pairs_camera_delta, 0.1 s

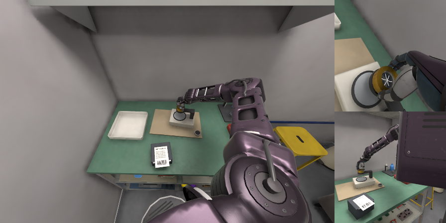R 95 -29 790, 0 68 73, -31 -69 65, 50, tips 10 8 105, 20 71 105, 5 71 105, -8 34 48, -18 35 43. Base. Head -33 47. Camera 713, 0 -68 -73

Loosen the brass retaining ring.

position x=+1 y=+0 z=+1 rotation rx=+0.4 ry=-2.4 rz=-2.1 grip=-15 thumb thumb_x=+3 thumb_y=+40 thumb_z=-12 index index_x=-2 index_y=-22 index_z=-4 middle middle_x=+0 middle_y=-20 middle_z=-5 ring ring_x=-1 ring_y=+1 ring_z=-1 little little_x=+0 little_y=-1 little_z=+0 | base forward=+0 left=+0 turn_left=+0.0
